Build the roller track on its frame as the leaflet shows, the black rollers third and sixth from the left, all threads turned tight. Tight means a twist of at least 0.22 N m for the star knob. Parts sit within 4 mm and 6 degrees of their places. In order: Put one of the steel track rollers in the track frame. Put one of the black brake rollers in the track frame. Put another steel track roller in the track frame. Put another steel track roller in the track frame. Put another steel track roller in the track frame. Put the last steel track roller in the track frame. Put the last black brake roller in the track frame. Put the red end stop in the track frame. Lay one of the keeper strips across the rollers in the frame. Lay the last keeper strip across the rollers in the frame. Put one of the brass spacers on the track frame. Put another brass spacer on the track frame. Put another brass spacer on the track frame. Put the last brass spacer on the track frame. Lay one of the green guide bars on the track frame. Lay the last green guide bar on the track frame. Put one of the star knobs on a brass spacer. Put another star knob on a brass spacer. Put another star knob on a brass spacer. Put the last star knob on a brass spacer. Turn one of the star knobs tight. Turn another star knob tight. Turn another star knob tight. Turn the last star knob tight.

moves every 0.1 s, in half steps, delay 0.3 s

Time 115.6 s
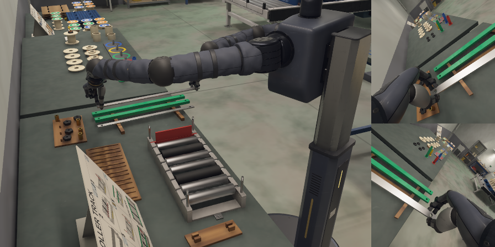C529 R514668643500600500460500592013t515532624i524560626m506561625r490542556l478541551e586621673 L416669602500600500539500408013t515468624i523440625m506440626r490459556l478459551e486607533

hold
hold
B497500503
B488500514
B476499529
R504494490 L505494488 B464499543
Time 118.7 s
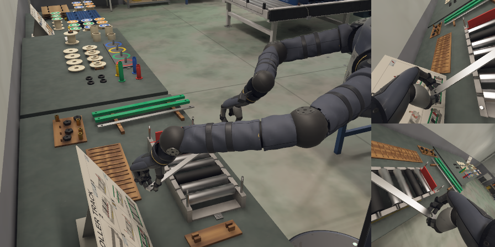C529 R544669553500600500421500561013t515532625i524560626m506560625r490543556l478541551e593621613 L479669469500600500579500439013t515468624i523440625m506440626r490457556l478458551e573607440

R467498556499468502500 L574498506500468500500
R465500552500468500500 L574500509501468498500
R465500549500468500500e519484548 L576500513501468498500
R463500545500468500500 L575500518501468498500
R463498542499468502500 L577498522501468498500
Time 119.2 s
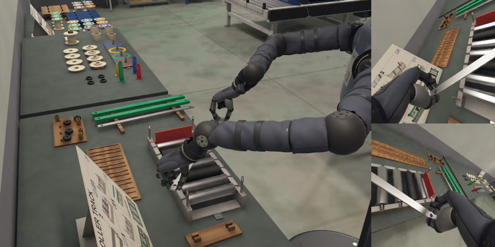C529 R536668568500600500407500537013t515532625i524560626m506560625r490543556l478541551e597619631 L496669469500600499593500463013t515468624i523440625m506440626r490457556l478458551e589603426

R463498539499468502500 L577500525500468500500
R461498535500468500500 L577500527500468500500
R460500531500468500500 L577500530501468498500
R461500527499470502500 L576500535500468497500
R463500524499470502500 L576500537500468497500
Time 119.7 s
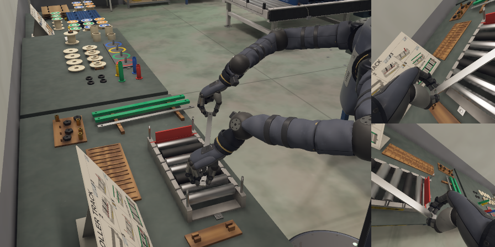C529 R526668580500600500400500507013t515532625i524560626m506560625r490543556l478541551e602616641 L517669474500600500600500492013t515468624i523440625m506440626r490457556l478458551e600602419

R463500521500468500500 L577500543500468500500
R466502518500470500500 L571504541500470500500
R471508512499476502500 L558512534500476497500
R481512507500484503500 L539514526500484497500
L518508513500492497500
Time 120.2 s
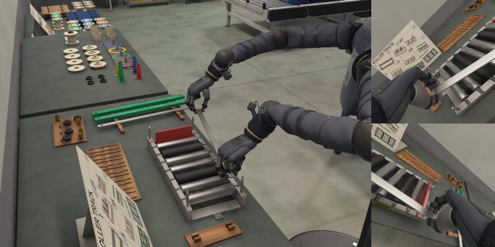C529 R515669587501600500402501478013t515532625i524560626m506560625r490543556l478541551e602615642 L538668483499600500598501522013t515468624i523440625m506440626r490457556l478458551e601602419

R500502500500498500500
Re497492500
Le497496500
hold
hold
